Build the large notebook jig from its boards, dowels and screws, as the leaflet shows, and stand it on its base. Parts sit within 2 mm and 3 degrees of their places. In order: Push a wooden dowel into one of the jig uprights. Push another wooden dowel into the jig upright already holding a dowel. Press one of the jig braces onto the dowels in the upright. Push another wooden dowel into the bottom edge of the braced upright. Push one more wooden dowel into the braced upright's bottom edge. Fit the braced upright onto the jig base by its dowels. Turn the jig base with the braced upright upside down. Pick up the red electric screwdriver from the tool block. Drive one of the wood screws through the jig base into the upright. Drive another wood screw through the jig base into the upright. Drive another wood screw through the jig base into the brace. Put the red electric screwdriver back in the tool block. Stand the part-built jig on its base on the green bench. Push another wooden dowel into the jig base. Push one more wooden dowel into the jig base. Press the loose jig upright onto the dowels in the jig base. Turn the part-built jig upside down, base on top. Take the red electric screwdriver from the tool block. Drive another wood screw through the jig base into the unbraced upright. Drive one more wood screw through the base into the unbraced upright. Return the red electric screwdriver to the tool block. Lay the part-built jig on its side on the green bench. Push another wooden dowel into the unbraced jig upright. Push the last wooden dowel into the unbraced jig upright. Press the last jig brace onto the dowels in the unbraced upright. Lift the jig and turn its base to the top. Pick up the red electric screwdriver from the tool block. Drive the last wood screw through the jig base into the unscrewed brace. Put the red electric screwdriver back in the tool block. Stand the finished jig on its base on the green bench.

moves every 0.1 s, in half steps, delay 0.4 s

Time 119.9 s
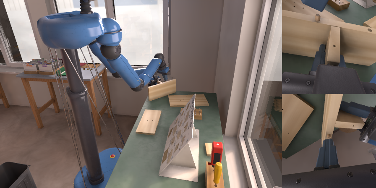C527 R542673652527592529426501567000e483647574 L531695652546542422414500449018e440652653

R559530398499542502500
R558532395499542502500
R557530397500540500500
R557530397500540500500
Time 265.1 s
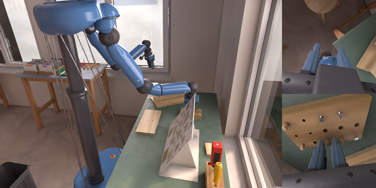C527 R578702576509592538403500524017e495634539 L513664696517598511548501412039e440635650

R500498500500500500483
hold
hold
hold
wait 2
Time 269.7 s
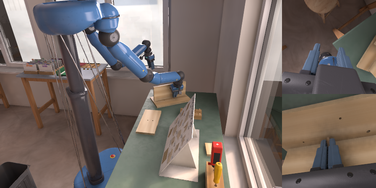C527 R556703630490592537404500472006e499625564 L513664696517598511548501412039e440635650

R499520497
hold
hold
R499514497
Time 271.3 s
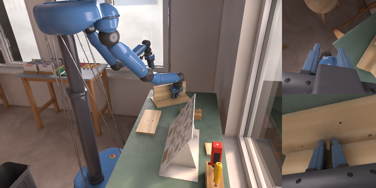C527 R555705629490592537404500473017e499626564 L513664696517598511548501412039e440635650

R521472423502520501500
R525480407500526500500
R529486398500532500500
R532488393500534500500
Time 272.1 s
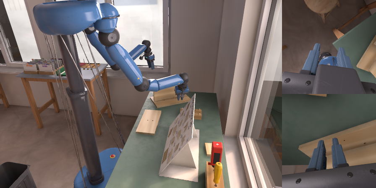C527 R565695598501592539400501500017e490636546 L513664696517598511548501412039e440635650

R511496461500514500500
R506498483
R502498496
hold
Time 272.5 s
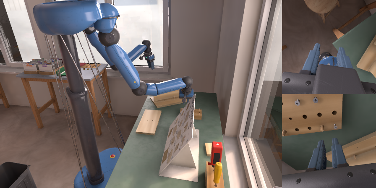C527 R570693579508592539402500520017e487638539 L513664696517598511548501412039e440635650

hold
R500506500
R500514500499500502500
R500522500
R499528502
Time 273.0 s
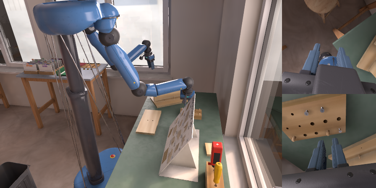C527 R571693577510592538403500523017e487638539 L513664696517598511548501412039e440635650

R499528502
R500524500
R498518499
R498512499
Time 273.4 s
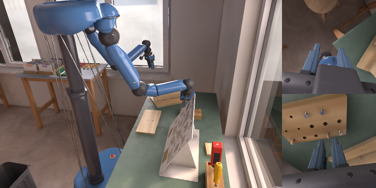C527 R571697577509592538403500523017e488638539 L513664696517598511548501412039e440635650

R500506500
hold
hold
R498500499498500499483
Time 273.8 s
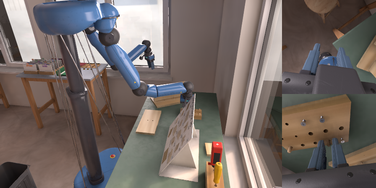C527 R571702577509592538403500523017e488638539 L513664696517598511548501412039e440635650

hold
hold
R500498500
hold
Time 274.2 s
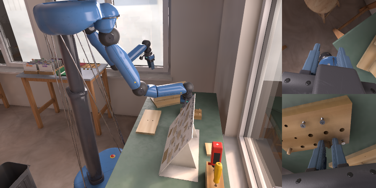C527 R571702577509592538403500523017e488638539 L513664696517598511548501412039e440635650

hold
hold
hold
R500494500
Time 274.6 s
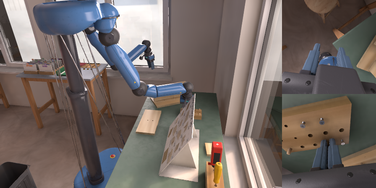C527 R571702577509592537403500523006e488638539 L513664696517598511548501412039e440635650

R500486500
R496476503
R491470509502498501500
R478468525502490501500
R463472542500482500500
R444482561500476500500
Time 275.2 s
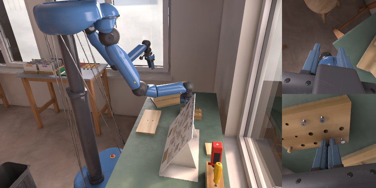C527 R571700577509592537403500523006e488638539 L513664696517598511548501412039e440635650

R430488576501472503500
R426490583502468501500
R426492583502466501500
R424494583502468501500
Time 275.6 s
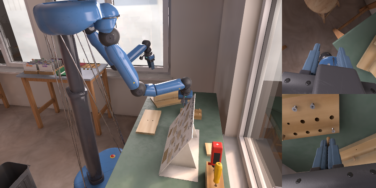C527 R565694584506592538401500514006e484639541 L513664696517598511548501412039e440635650

R430496581500470500500
R441504571500474500500
R455512558502482501500
R471520544502490501500
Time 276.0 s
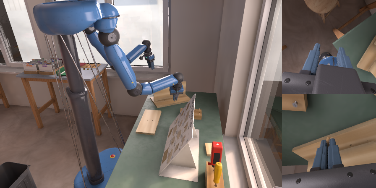C527 R548692603496592539401500489006e478641545 L513664696517598511548501412039e440635650

R485524533
R494520521
R497514510
R498506504
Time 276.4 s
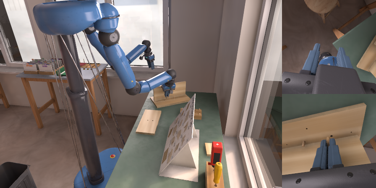C527 R536694617489592537404500473006e477640549 L513664696517598511548501412039e440635650

hold
hold
hold
R499502502
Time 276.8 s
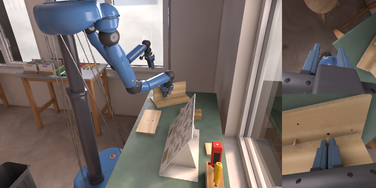C527 R535698621489592538404500472006e478640551 L513664696517598511548501412039e440635650

R498504504
R498504504
R497506505
R499508506
R500508504
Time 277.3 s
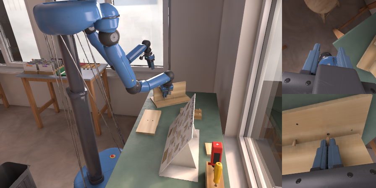C527 R534698622489592538404500472006e478640551 L513664696517598511548501412039e440635650

R498508504
R499510502
R500510500
R500508500
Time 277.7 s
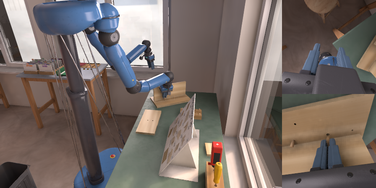C527 R534700623489592538404500472006e478639552 L513664696517598511548501412039e440635650

R500508500
R500510500
R500510500
R500512500
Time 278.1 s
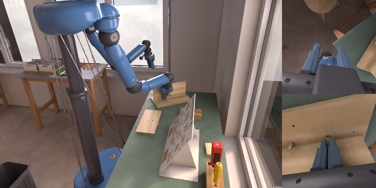C527 R534702623489592538404500472006e478639552 L513664696517598511548501412039e440635650

R500514500
R500516500
R500520500
R500520500
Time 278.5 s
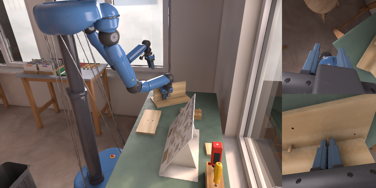C527 R534704623489592538404500472006e479639552 L513663696517598511548501412039e440635650

R498520499
hold
hold
hold
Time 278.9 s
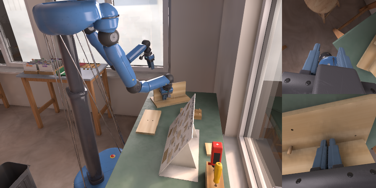C527 R534705623489592538404500472006e479639552 L513663696517598511548501412039e440635650

R499514497
R498510495497500501511
hold
hold
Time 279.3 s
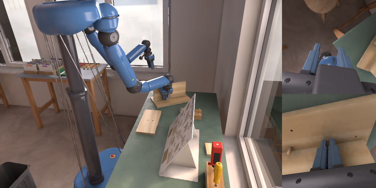C527 R534705623489592539404500472006e479639552 L513663696517598511548501412039e440635650

hold
R499506497498500499500
hold
hold
hold
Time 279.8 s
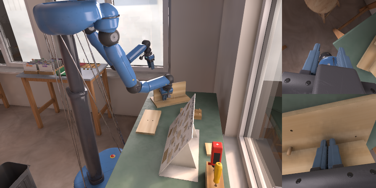C527 R534706623488592538404499472017e478639552 L513664697517598511548501412039e440635650

R503494495
R504486488
R506474480
R506468476
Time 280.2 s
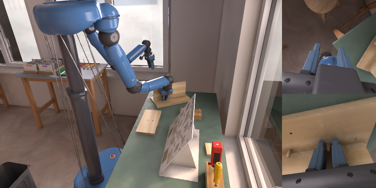C527 R534706623489592537404500472017e478639552 L513664696517598511548501412039e440635650

R505474478
R504482484
hold
hold
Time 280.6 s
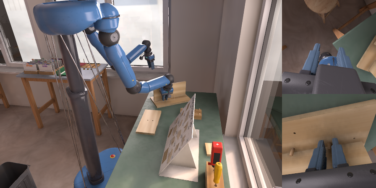C527 R535702619489592537404500472017e477640550 L513664696517598511548501412039e440635650

R500500500
hold
B499500500
B493497496
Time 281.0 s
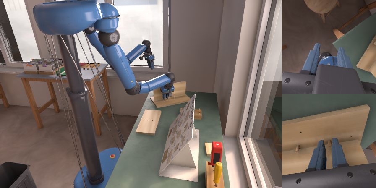C527 R536699617489592537404500472017e477640549 L513664696517598511548501412039e440635650

B481492489
B467487481
B456484475
B449481471
B445480469
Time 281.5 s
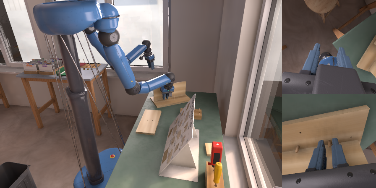C527 R535699615489592537404499473017e474640545 L513664695517598510547501412039e439635647

B446480470
B452482472
L504504506 B461485477
B471490482
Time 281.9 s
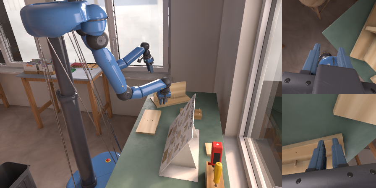C527 R523699588492592538402500480017e456640523 L508663669518598509540501408039e429635628

B483494489
hold
hold
hold
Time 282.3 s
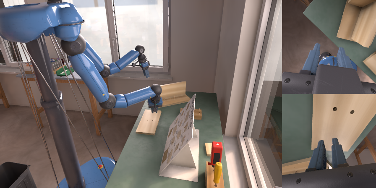C527 R508699563496592539401500488017e438640505 L500663645519598508533502405039e420635612

hold
hold
hold
hold
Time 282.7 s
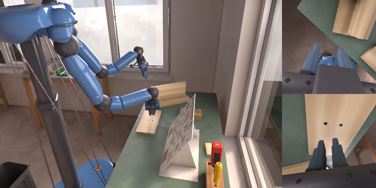C527 R507699560496592539401500490017e437640504 L500664643519598508531501405039e419635611

hold
hold
hold
R499496484498504499500 L504504488500502500540
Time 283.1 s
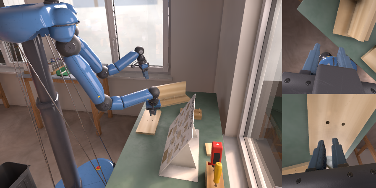C527 R507699560496592539401500490017e437640504 L499663642519598508531501405039e419635611

R496488464496510498500 L505506469501506498540
R495482435492518498500 L510512445501510498540
R496476411490524497500 L517518423499512497540
R495472394488530496500 L522524408499514497500
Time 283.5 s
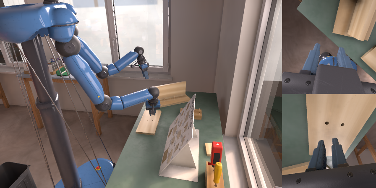C527 R507699560496592539400500490017e436641503 L500664642519598508531501405039e419635610

R496470385486532497500 L524528400499516497500
R495468383484534496500 L525530398500518496500
R493468382484534496500 L525530398500518496500
R491468381486532497500 L523528397497518496500
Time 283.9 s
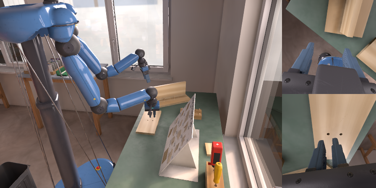C527 R506695544503594533400502506017e428643497 L503667629521598506524501403079e418636604

R493468382486532497500 L524528396497518496500
R493468382484534496500 L526528396500518496500
R493468382484534496500 L526530396500518496500
R495470387485532499500 L526530396497518496500
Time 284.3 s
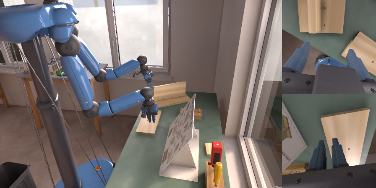C527 R505687518513597520405507530017e419645493 L509674606524597503510501401083e418637597

R495472401487528498500 L525528398497518496500
R495478426490520497500 L525528398500518496500
R497488453494512499500 L522528399500518496500
R499494479496506500500 L521524405497516496500
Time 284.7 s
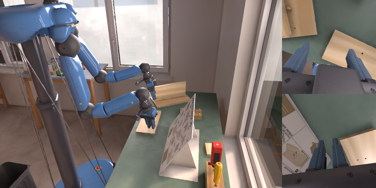C527 R504680492519598506416513552017e416645491 L515681583527596499497500400083e421635590

L519520418497514496500
R500500500 L514516442499510497500
L508510466498506499500
L504504484498504499500
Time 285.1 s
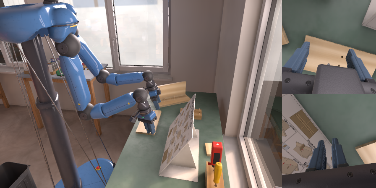C527 R503676477521598498424518562017e416645491 L520687560529596495483500401083e427631582

hold
hold
hold
L500510500
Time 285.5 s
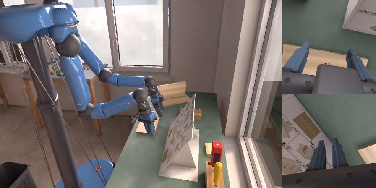C527 R503676477520598497424518562017e416645491 L523691549530595493476500403083e430628578

L500524500
L500540500
L498552499
L497552501
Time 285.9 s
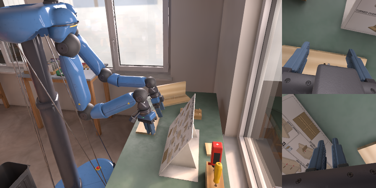C527 R503676477521598497424518562017e416645490 L523692548530595492476500403083e430628578

L497546501
L497536501
L496526500
L490516502
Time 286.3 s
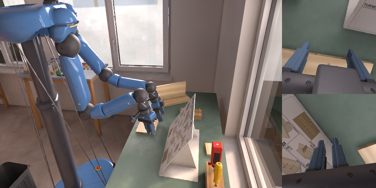C527 R503676477521598497424518562017e416645490 L523702548530595492476500403083e432627577

L484508505
L474504507
L466500510
L456502511502500501500
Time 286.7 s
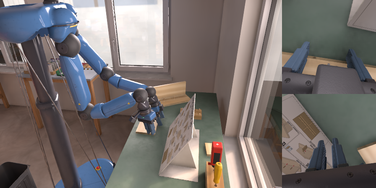C527 R503676477520598497424518562017e416645490 L522708548530595492476500403083e433626577

L452502511
L454504510
L461504511
L474502507
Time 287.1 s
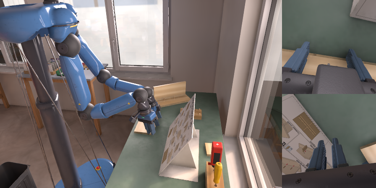C527 R503676477520598497424518562017e416645490 L515709550531595493476500403083e424632580

L485502503
hold
hold
hold
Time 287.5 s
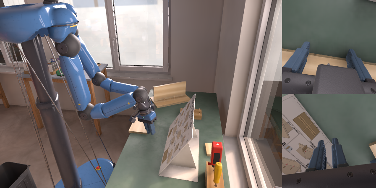C527 R503676477520598497424518562017e416645490 L508709552530595493476500403083e416637582

L500494500
L500486500
L503474499501502498500
L500468500503504495460
L491470504510510489460
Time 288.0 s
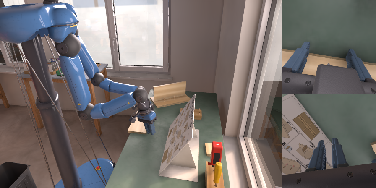C527 R503676477521598497424518562017e416645490 L507709552530595493476500403083e415637582

L480474508515518483460
L469480513522528475500
L459488515529534470460
L456492516530534468469
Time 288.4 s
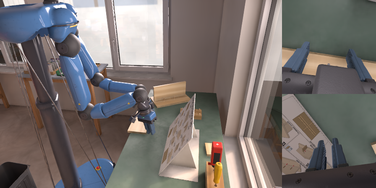C527 R503676477520598497424518562017e416645490 L507703553532594494473503404083e412639583

L457494514528532467500
L458494512528532467500
L458494512530534468500
L454494515531536466500
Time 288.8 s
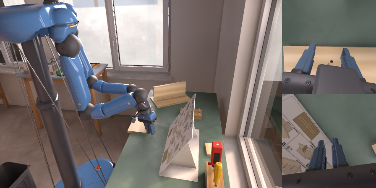C527 R503676477520598497424518562017e416645490 L499699555550587502456527414044e395644588

L450494515532538464500
L446494513533540463500
L447494511533540463500
L450496510532536464500
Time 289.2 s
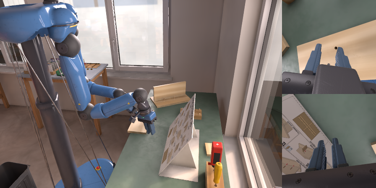C527 R503676477520598497424518562017e416645490 L489698558570571504447556437034e377645596

L453498509530534468500
L459502506525530472500
L466504505521524477500
L470506505518522478500
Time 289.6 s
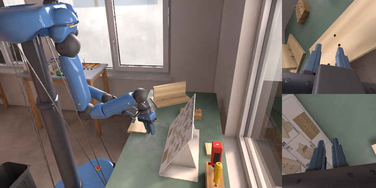C527 R503676477521598497424518562017e416645490 L478697561587549496452583470034e362643607

L474506502516518481500
L479506501512514486500
L487502503506510492500
hold
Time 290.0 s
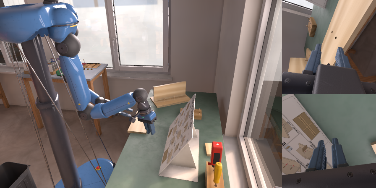C527 R503676477521598497424518562017e416645490 L469697562593533484466594496034e355640611

hold
L501498498
hold
L500502500501500498500
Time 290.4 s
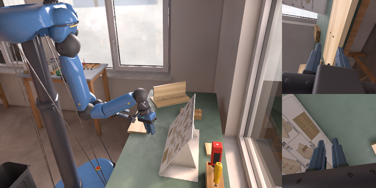C527 R503676477521598497424518562017e416645490 L465699563594526477474596506034e352640611

L503506499500500496500
L505512498498500490500
L507522499497498485500
L508528497496498482500
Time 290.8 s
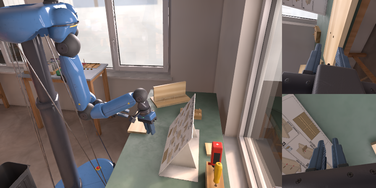C527 R503676477521598497424518562017e416645490 L465698563594526477475597506034e353640611

L511530497495500479500
L511530497495500479500
L514526494496500482500
L519520494497500487500
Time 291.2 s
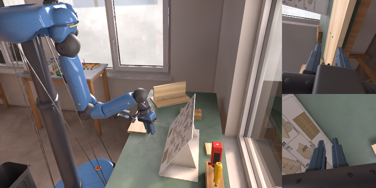C527 R503676477521598497424518562017e416645490 L466702562596517477483599504034e359642608

L526510493499500493500
L529504492
L523502494
L515500497500500500500
